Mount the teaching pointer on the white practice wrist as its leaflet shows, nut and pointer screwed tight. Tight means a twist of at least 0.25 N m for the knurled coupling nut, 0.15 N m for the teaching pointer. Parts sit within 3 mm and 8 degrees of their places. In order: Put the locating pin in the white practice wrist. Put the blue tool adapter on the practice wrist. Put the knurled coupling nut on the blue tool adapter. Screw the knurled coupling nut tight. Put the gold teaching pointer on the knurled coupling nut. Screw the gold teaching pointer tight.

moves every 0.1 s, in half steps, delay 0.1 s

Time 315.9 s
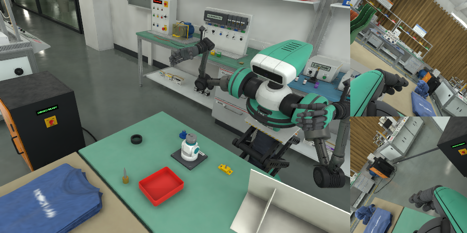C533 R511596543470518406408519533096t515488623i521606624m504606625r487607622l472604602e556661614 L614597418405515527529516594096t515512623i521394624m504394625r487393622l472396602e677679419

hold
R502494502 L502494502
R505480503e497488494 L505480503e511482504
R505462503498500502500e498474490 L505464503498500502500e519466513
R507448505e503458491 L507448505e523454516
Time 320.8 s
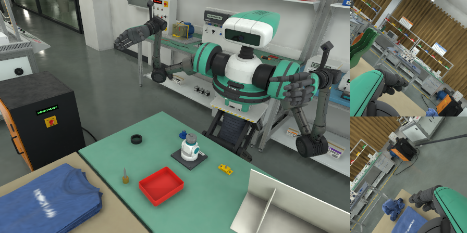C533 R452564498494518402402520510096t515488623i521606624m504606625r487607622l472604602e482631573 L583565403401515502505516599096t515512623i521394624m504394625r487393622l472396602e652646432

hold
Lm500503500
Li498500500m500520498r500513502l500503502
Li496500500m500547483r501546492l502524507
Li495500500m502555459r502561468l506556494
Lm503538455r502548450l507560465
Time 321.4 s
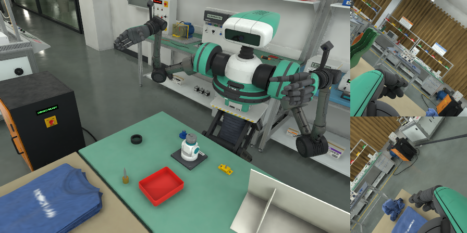C533 R452564498494518402402520510096t515488623i521606624m504606625r487607622l472604602e482631573 L583565403401515502505516599084t515512623i518395624m504431615r488427619l473412609e652646432

Li498500500m502514468r502520459l504536454
Ll501508468
Ll500499486
Lt500499500i500501500r500500494
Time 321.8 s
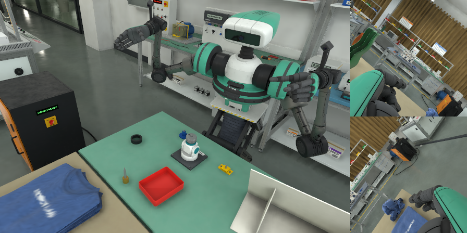C533 R452564498494518402402520510096t515488623i521606624m504606625r487607622l472604602e482631573 L583565403401515502505516599072t515512623i515395624m506456575r490460572l478462565e652646432

L508504497494500491500t500494501i500507501l501500497
L519510493484498476500t500489501i500512501
L530516489475498460500t500485501i500515501
L538524487466500447500t500487500i500514500
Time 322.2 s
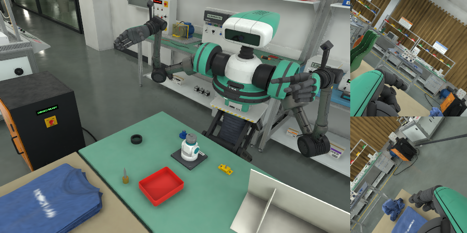C533 R452564498494518402402520510096t515488623i521606624m504606625r487607622l472604602e482631573 L585567402403526500506523597058t515504624i515405625m506456574r490460566l479461560e657643431

L542528485463502439500t500488500i500513500
L542532485462504435500t500487500i500512500
L540532485462506435500t500487500i500512500
L538536485464508435500t500489500i500511500
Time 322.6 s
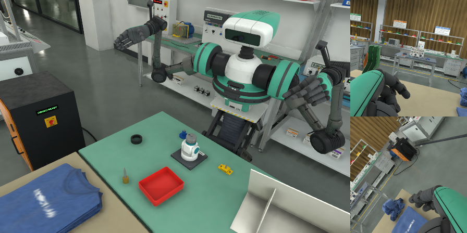C533 R452564498494518402402520510096t515488623i521606624m504606625r487607622l472604602e482631573 L595575399423563490522541588033t515487624i515422625m506456574r490460566l479461560e668634430

L536538486466510435500t500491500i500505500
L536538486468510432500t500502500i500501500
L534538486472512432500t501492498i501511498m500500498r500499499l500500499
L534538486474514431500t500498500i500502500m500501500r500499500l500499500
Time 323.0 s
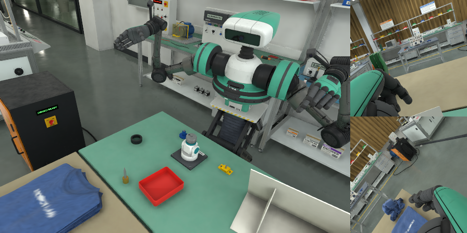C533 R452564498494518402402520510096t515488623i521606624m504606625r487607622l472604602e482631573 L603583395458587476548544575022t515480624i516429625m506456574r490460566l479461560e676626432

L534540486476514431500t500493499i500505499m500500499l500500499
L534542486478514431500t499503501i499496501m500500501l500500501
L532538488483512436500t499501501
L527532491488510445500
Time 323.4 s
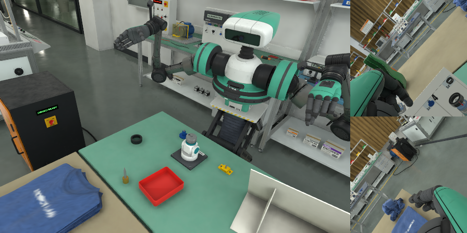C533 R452564498494518402402520510096t515488623i521606624m504606625r487607622l472604602e482631573 L612592392500593463573525563016t515476624i516433625m506457574r490459566l479461560e682618434

L521524492491508459500
L515516493493506473500t500499500
L510508496497504484500
hold
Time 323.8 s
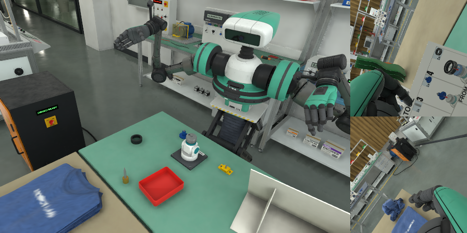C533 R452564498494518402402520510096t515488623i521606624m504606625r487607622l472604602e482631573 L616596390522588457580509559017t515476625i515431625m506457574r490459566l479461560e684615435

L500500500500500498500
hold
Lt500498500i499501500
L490510510505506507500t500495499i500503499l500500499
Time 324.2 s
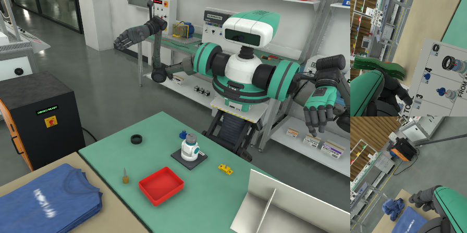C533 R452564498494518402402520510096t515488623i521606624m504606625r487607622l472604602e482631573 L617597390524587457581506558017t515475625i515431625m506457574r490459566l479461560e684614435

L475526523511514518500t500498500i500501500
L458548538513524528500t500497499i500503499
L443566548514534534500t501494499i501507499m500500498r500500498l501500499
L438578553521536527500t501489497i501511497m500500497r500500497l501500497
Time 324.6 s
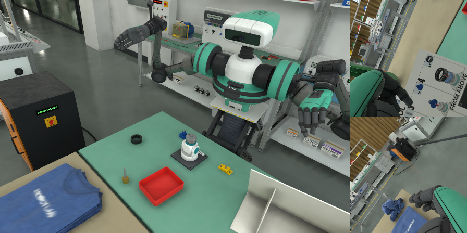C533 R452564498494518402402520510096t515488623i521606624m504606625r487607622l472604602e482631573 L612602394510591460585513551013t515472624i515433625m506457574r490459566l478461559e680625435

L436582552527534514500t500503501i500498501m500500499r500501500l501500500
L434584550526532499500t499506501m500500502l500500502
L434586550525532494500r500500502l500500502
L436588550521532490500
